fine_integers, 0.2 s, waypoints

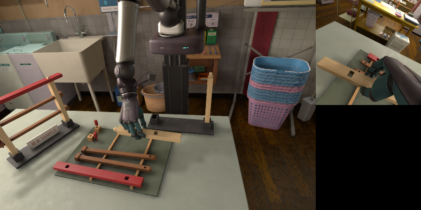R 594 -33 107, -5 26 -96, 100 5 -4, 25, tips 16 27 125, 21 67 126, 3 67 126, -10 40 66, -22 39 60. Base. Camera 1118 176 590, -81 -22 -55, -21 97 -8
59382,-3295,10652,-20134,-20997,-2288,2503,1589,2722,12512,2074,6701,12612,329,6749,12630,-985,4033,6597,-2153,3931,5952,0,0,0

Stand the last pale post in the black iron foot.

52119,-2793,15652,-22265,-20947,3264,1072,1786,4563,12014,2074,5553,12289,337,6443,12547,-978,3970,6623,-2126,3925,5991,-4,-18,-2
